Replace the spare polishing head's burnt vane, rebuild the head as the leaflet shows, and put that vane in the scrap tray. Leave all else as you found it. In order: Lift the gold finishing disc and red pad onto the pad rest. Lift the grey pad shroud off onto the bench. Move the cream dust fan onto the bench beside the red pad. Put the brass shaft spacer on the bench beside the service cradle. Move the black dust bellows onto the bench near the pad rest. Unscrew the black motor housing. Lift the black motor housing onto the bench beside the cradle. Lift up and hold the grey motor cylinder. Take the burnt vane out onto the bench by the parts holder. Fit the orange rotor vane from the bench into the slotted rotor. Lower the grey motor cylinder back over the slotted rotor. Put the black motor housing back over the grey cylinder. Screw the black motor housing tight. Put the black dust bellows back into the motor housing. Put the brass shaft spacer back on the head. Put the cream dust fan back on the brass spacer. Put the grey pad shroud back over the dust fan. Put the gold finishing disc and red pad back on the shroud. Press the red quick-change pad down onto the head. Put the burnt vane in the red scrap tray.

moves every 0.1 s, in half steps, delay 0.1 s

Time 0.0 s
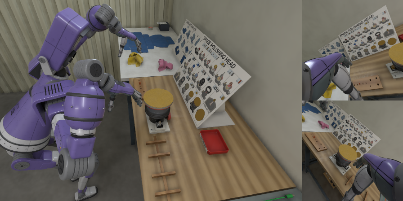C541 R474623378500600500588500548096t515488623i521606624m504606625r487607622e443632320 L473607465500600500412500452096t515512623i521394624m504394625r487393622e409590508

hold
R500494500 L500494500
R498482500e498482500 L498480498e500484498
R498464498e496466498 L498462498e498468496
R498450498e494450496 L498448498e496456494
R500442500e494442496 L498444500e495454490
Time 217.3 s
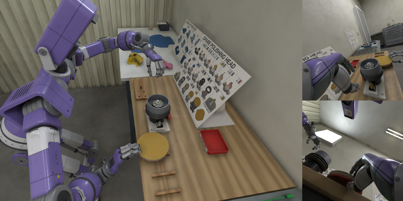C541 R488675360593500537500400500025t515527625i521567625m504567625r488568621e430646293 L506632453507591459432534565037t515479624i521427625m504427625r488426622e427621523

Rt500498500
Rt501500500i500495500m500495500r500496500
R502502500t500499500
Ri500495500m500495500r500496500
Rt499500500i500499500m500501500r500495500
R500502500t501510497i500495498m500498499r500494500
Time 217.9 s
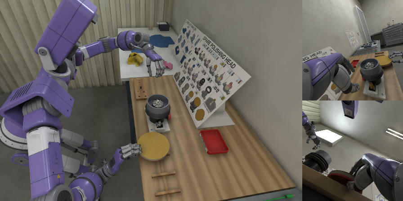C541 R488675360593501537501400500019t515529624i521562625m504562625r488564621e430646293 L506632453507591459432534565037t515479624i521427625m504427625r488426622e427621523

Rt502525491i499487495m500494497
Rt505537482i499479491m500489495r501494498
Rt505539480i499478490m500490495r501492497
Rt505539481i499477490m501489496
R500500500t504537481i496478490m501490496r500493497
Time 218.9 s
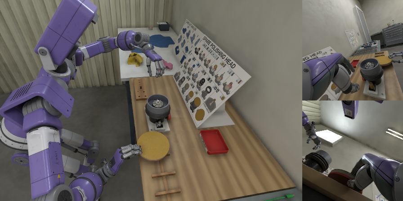C541 R488675360593500537500400500014t516532623i519561625m504561624r488560621e430646293 L506632453507591459432534565037t515479624i521427625m504427625r488426622e427621523

Rt501523491i500486495
Rt500522492i499488495m500495498
Rt500521492i499489496
Rt500521493
Rt500522492i500488496
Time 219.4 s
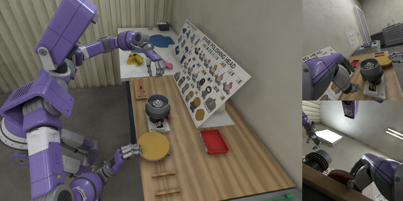C541 R488675360593501537500400500014t516531624i521560625m504561625r487560622e430646293 L506632453507591459432534565037t515479624i521427625m504427625r488426622e427621523

Rt501523491i500487495
R500492500t501524491r501495498
R500476500
R500462500t501525490
R500456500
R500460500
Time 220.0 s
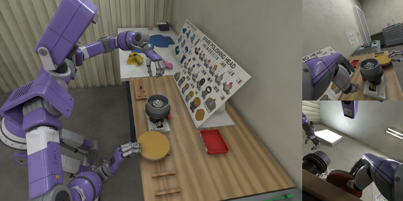C541 R488672360593501537501400500014t516531624i521560625m504561624r488560622e430643292 L506632453507591459432534565037t515479624i521427625m504427625r488426622e427621523

R500462500500500498500t500525491i499485495m501494498
R500472500t500525490
R500482500i499484494m500493497
R500492500t499524491
Rt499522491i499485494m500494497
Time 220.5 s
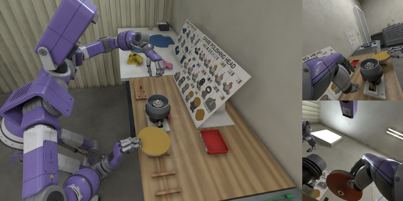C541 R488663360593501537501400500014t516532623i521561625m504561625r488560622e428638289 L506632453507591459432534565037t515479624i521427625m504427625r488426622e427621523

hold
Rt499521492
Rt499522492
Rt499523491
Rt499524491
R500488502500498498500
R500470502500496498500
R501446504500492496500
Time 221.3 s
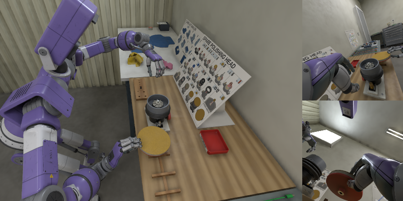C541 R488662360593500537500400500014t516532623i521561625m504561625r488560622e428638289 L506632453507591459432534565037t515479624i521427625m504427625r488426622e427621523

R503430510500490496500
R504424521500488496500
R506426533500488496500
R508436547500488496500
R511444560501486494500t498523491m500494497
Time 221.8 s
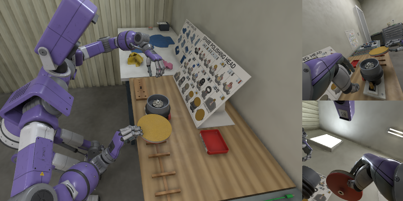C541 R489646365589498545498400500014t516532623i521561625m504561625r488560622e426628286 L506632453507591459432534565037t515479624i521427625m504427625r488426622e427621523

R512460568501486494500
R513472574499488496500
R515484578499488496500e547540528
R514494582500486496500t498524491i500485494
R514504582500486496500
